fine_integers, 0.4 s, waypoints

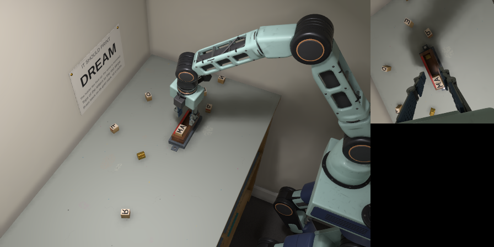R 579 11 912, 10 -18 -98, -98 16 -13, 44. Base. Camera 204 816 1916, 27 -59 -76, -90 -43 1
57884,1090,91246,19854,-23672,3173,4410,0,0,0

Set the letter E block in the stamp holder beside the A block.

57738,-11264,91615,15610,-29421,2651,4410,-4,-7,-2
